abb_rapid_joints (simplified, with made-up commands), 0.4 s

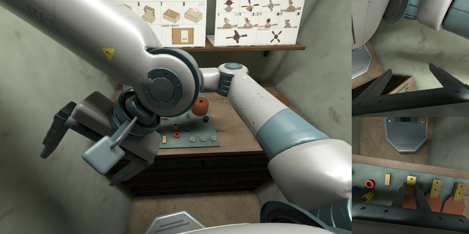R joints 86 11 -92 104 -95 88 -77, 510 51 40, 0 0 -100, 15 99 0, 27. L joints 130 4 -96 135 -40 102 -79, 276 148 290, 2 71 -70, 30 67 68, 128. Torso joints 710. Base. Camera 134 -16 555, 67 -13 -73, -19 -98 0
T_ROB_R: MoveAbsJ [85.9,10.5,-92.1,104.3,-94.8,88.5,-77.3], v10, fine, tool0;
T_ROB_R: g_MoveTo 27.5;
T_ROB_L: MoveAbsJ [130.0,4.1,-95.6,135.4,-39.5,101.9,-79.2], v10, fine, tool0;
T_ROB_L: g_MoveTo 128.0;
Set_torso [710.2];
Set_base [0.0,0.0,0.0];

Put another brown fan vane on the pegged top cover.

T_ROB_R: MoveAbsJ [86.9,10.5,-91.3,104.5,-93.6,89.2,-77.2], v40, fine, tool0;
T_ROB_R: g_MoveTo 0.4;
Set_base [0.2,0.0,0.0];
